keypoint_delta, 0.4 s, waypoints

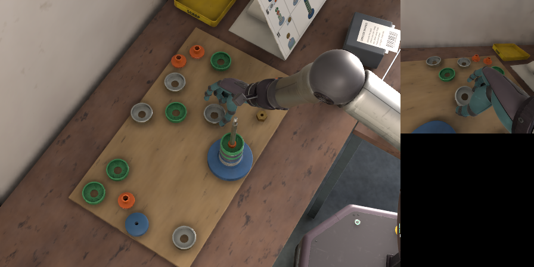R 53 1447 737, -44 86 -24, -47 0 88, 48, tips 15 3 125, 15 89 125, 7 44 74, -10 40 66, -22 39 59. Camera 1500, 1 91 42, 100 -1 0

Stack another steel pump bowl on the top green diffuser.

R500523499495500508505500492t500506500i500492500m500500500r500500500l500500500
